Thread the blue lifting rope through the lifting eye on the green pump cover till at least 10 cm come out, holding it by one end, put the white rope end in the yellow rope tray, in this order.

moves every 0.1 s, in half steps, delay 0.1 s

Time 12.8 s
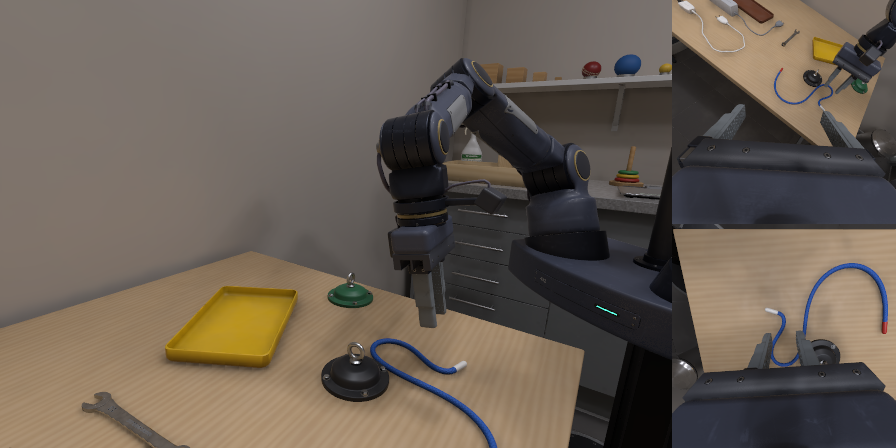C514 R535560364516598490447500415034e562480436 L576524312423562516508485598110e667439344

R510534497
R511552495
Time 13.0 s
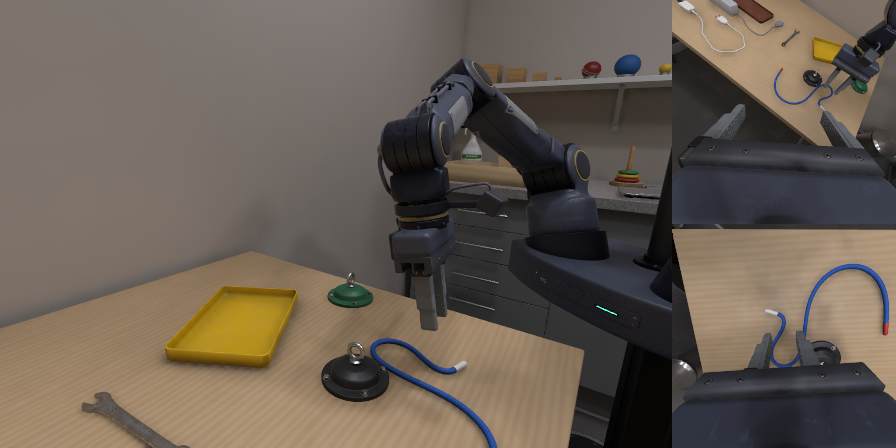C514 R536563363516598490447500415034e561481435 L576524312423562516508485598110e667439344

R511556495
R510548497
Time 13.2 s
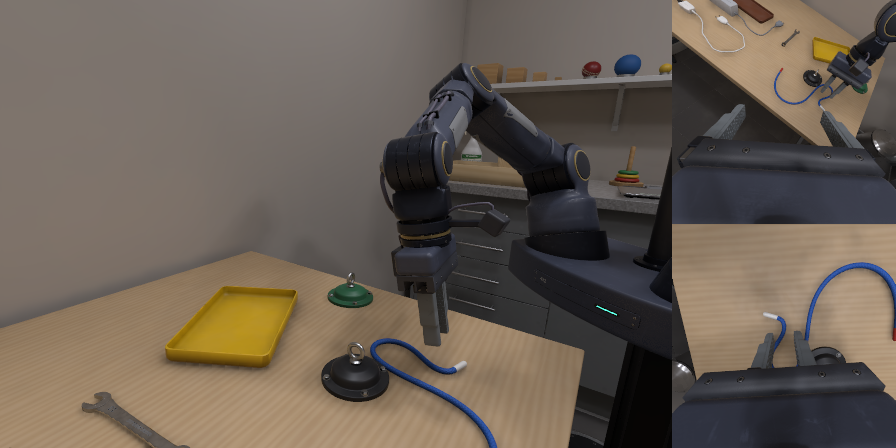C514 R537569363516598490447500415028e561483434 L576524312423562516508485598110e667439344

R508540499
R506532499
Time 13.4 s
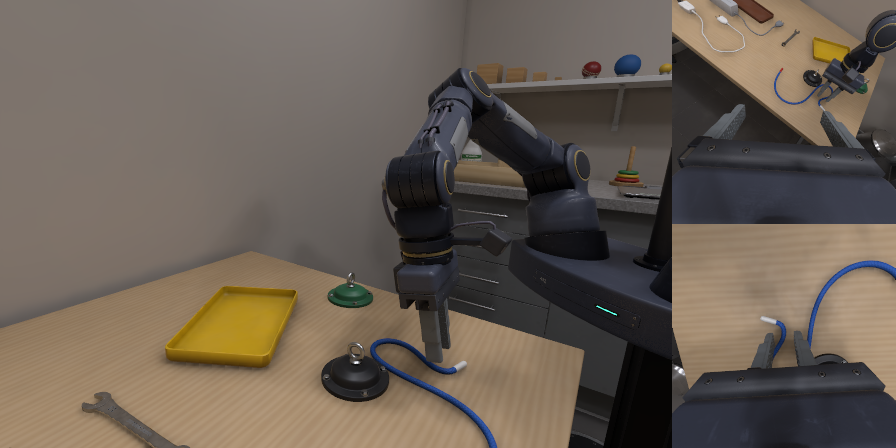C514 R538573362516598490447500415028e560485433 L576524312423562516508485598110e667439344

R506530499
R506520499
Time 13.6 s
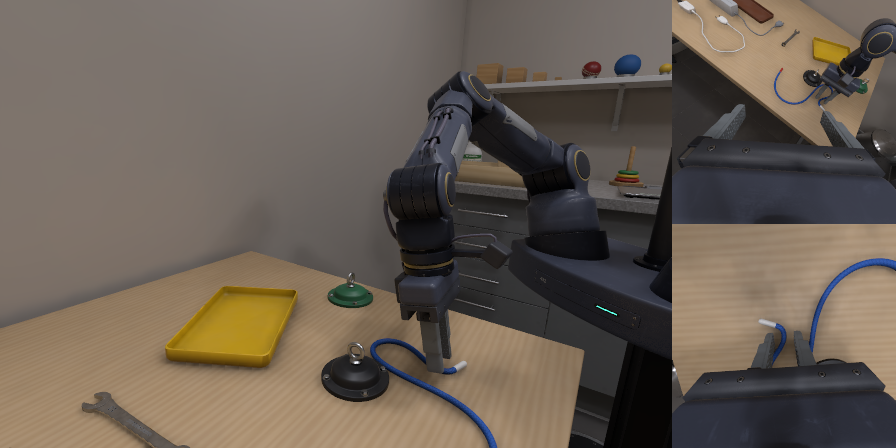C514 R538577362516598490447500415028e560487432 L576524312423562516508485598110e667439344

R504510501
R502500501
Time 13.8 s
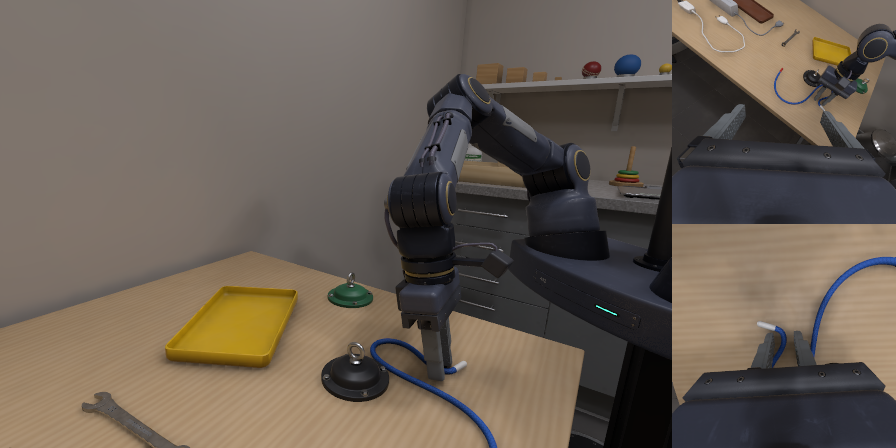C514 R538578362516598490447500415028e560487432 L576524312423562516508485598110e667439344

R500498503500500500472
hold
hold
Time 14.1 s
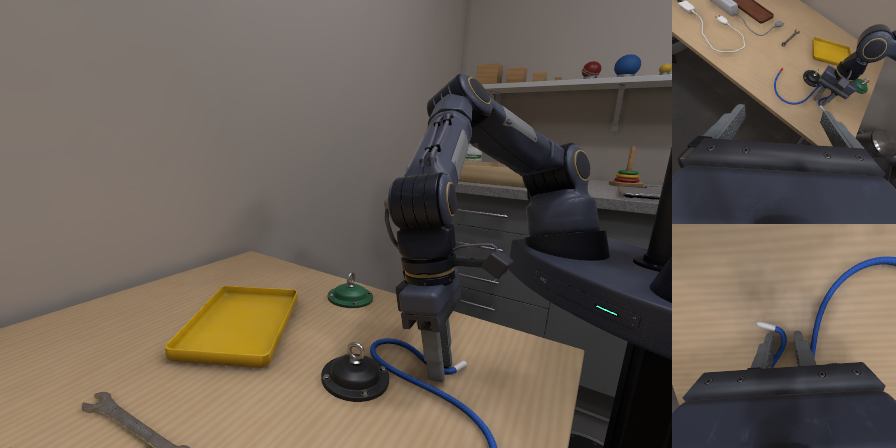C514 R538578362516598490447500415028e560487432 L576524312423562516508485598110e667439344

hold
hold
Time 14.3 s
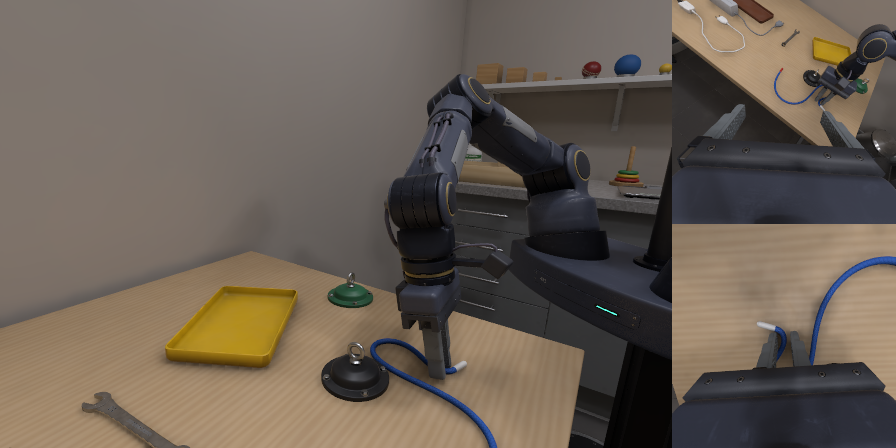C514 R538578362516598490447500415007e560487432 L576524312423562516508485598110e667439344

hold
hold
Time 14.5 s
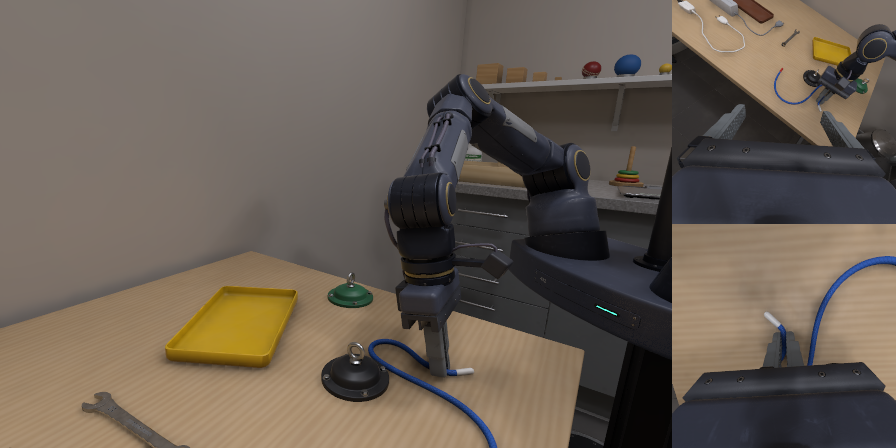C514 R538578362516598490447500415006e560487432 L576524312423562516508485598110e667439344

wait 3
R503498502
R502498504
hold
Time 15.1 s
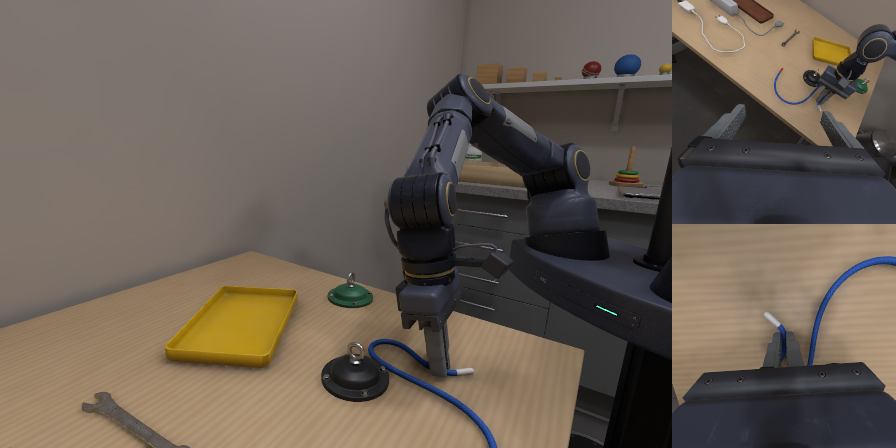C514 R539578362516598490447500415006e560487432 L576524312423562516508485598110e667439344

hold
hold
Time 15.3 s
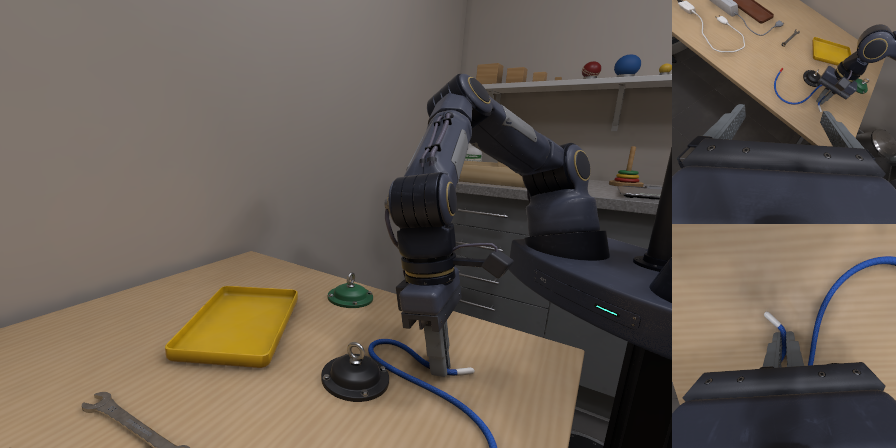C514 R538578362516598490447500415006e560487432 L576524312423562516508485598110e667439344

hold
hold
R504476505500496500500
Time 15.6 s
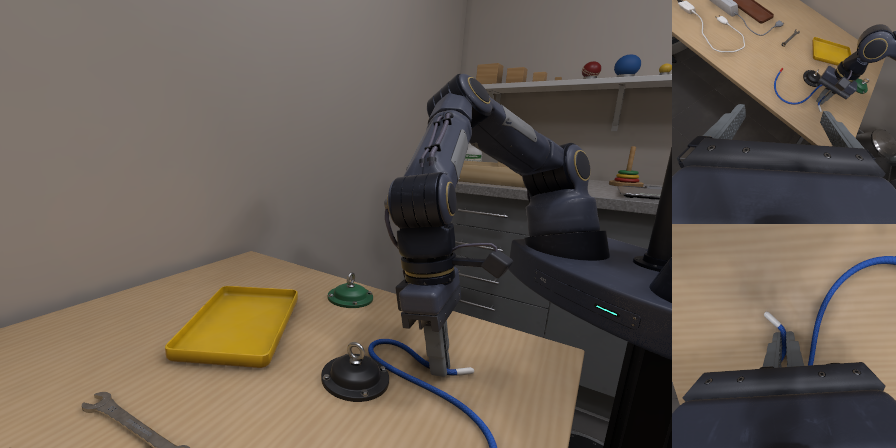C514 R538578362516598490447500415006e560487432 L576524312423562516508485598110e667439344

R507458510499488502500
R513458522500468503500e502480521
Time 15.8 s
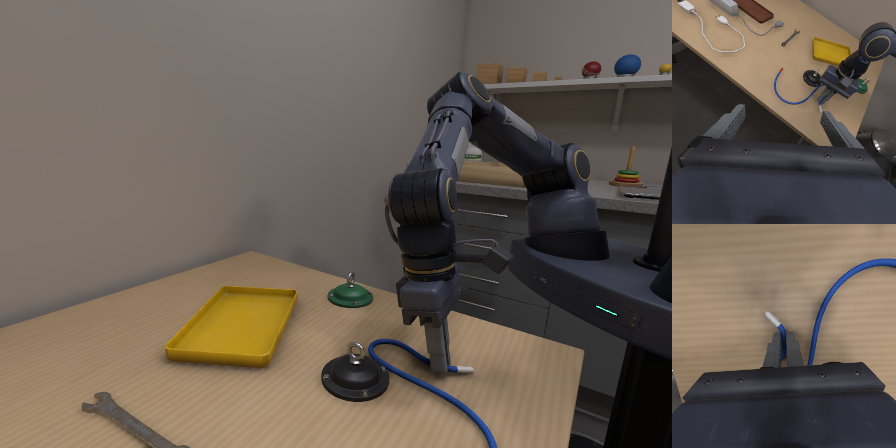C514 R539574363516598490450500413006e560484433 L576524312423562516508485598110e667439344

R520476534500446503500
R522480548503428502500
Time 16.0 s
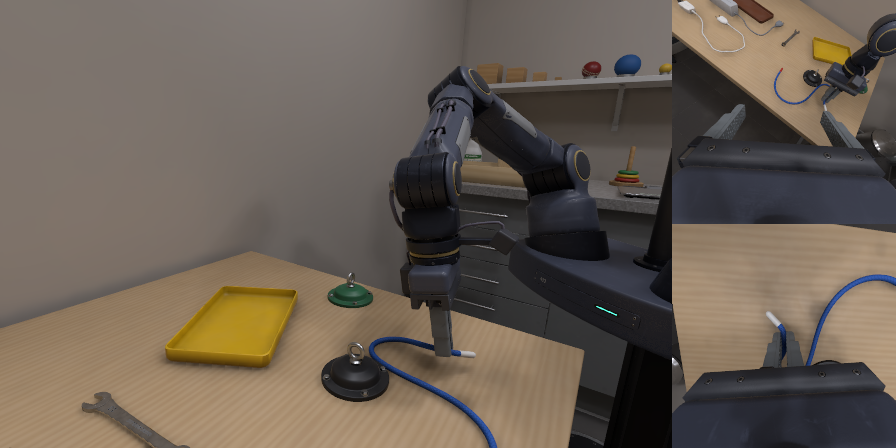C514 R541571366516598494467499406006e560483436 L576524312423562516508485598110e668440344

R520478557503416502500
R514478565505410504500
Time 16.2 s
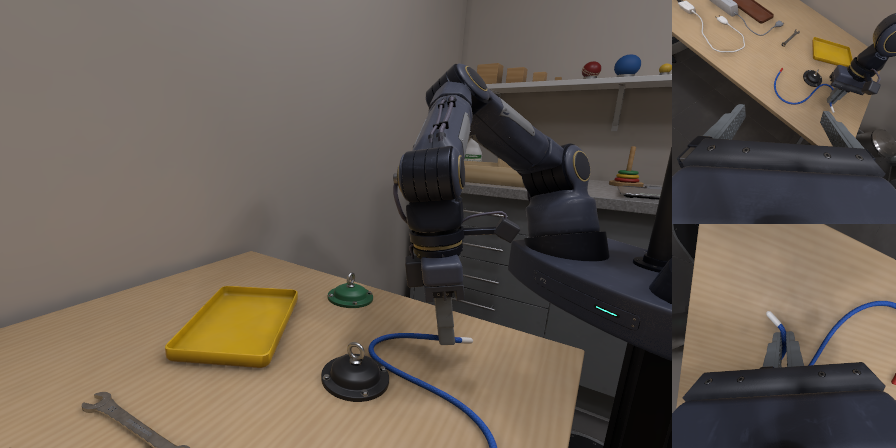C514 R543569372516599500496500400006e560481439 L576524312423562516508485598110e668440344

R504480570508408503500
R494480570510408500500e496492526
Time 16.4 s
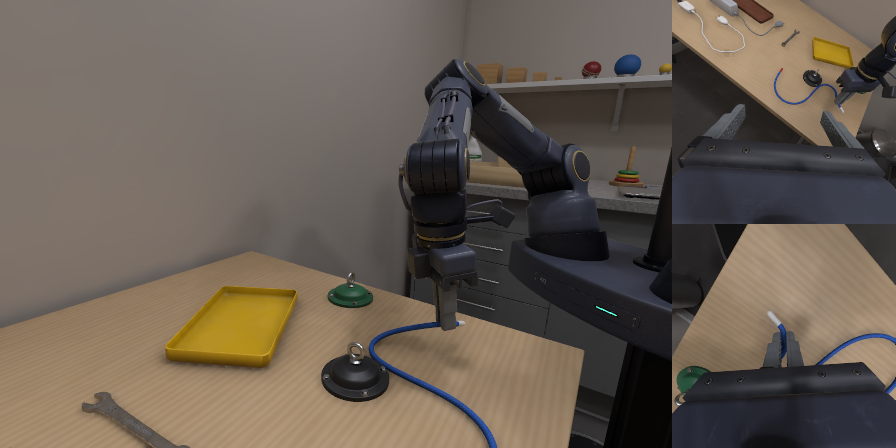C514 R543567379514599507529503404006e560478442 L576524312423562516508485598110e668440344

R486480567513410499500e493498522
R476482564516410499500
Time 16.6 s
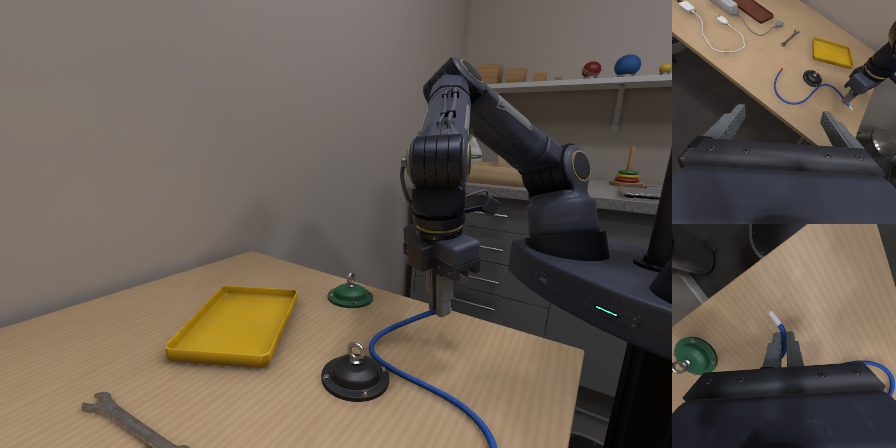C514 R542565385511598515558506419006e560478445 L576524312423562516508485598110e667439344

R469484556517412500500
R465486551518412499500
